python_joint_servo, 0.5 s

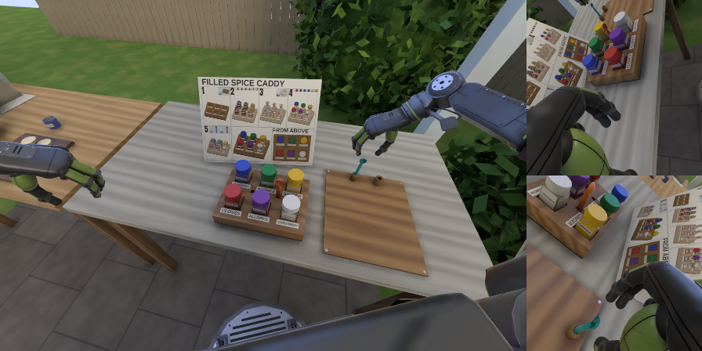R joints 89 69 -93 70 127 -75 -76, 485 -422 137, -1 1 -100, 34 94 0, 43, tips 15 18 124, 23 75 126, 6 75 125, -10 40 67, -21 39 59. L joints 75 76 -64 98 120 -83 -57, 412 332 211, -1 0 -100, -17 99 0, 61, tips 15 -9 125, 24 -85 126, 6 -85 126, -10 -40 66, -21 -39 60. Torso joints 449. Base. Head -11 50. Camera 98 -15 566, 63 -12 -77, -19 -98 0
right.servo_j([1.545, 1.208, -1.625, 1.218, 2.220, -1.303, -1.326])
right.gripper.move(0.043)
right.move_thumb(0.015, 0.018, 0.124)
right.move_index(0.023, 0.075, 0.126)
right.move_middle(0.006, 0.075, 0.125)
right.move_ring(-0.010, 0.040, 0.067)
right.move_little(-0.021, 0.039, 0.059)
left.servo_j([1.316, 1.323, -1.111, 1.712, 2.087, -1.446, -1.000])
left.gripper.move(0.061)
left.move_thumb(0.015, -0.009, 0.125)
left.move_index(0.024, -0.085, 0.126)
left.move_middle(0.006, -0.085, 0.126)
left.move_ring(-0.010, -0.040, 0.066)
left.move_little(-0.021, -0.039, 0.060)
torso.move(0.449)
base.move(0.000, 0.000, 0.000)
head.move(-0.190, 0.873)

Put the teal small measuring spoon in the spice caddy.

right.servo_j([1.480, 1.204, -1.626, 1.223, 2.219, -1.238, -1.347])
right.gripper.move(0.032)
right.move_thumb(0.015, 0.023, 0.124)
right.move_index(0.023, 0.069, 0.126)
right.move_middle(0.006, 0.070, 0.125)
right.move_ring(-0.010, 0.041, 0.067)
left.move_thumb(0.015, -0.008, 0.125)
left.move_middle(0.006, -0.086, 0.125)
left.move_ring(-0.010, -0.041, 0.065)
head.move(-0.187, 0.873)
